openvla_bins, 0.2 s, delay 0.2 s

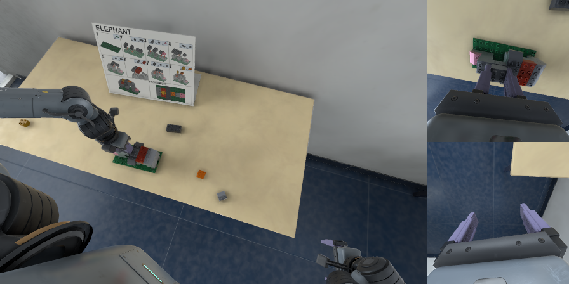R 365 374 634, 0 36 93, 7 -93 36, 94. L -341 24 776, 0 36 93, 97 22 -9, 31. Base. Camera 837, 0 -36 -93

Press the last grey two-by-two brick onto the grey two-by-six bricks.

128 128 128 128 128 128 255 128 129 130 128 128 128 1 128 128 128
